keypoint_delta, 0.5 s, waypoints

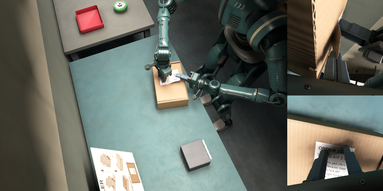R -16 1195 775, -7 100 -3, -50 -1 86, 33. L 75 1187 776, -86 14 50, -17 -99 -3, 0. Base. Camera 1290, -9 87 49, 100 10 0

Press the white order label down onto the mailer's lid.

R500506500502501496498500504 L506497500498488500502510500 B500500500
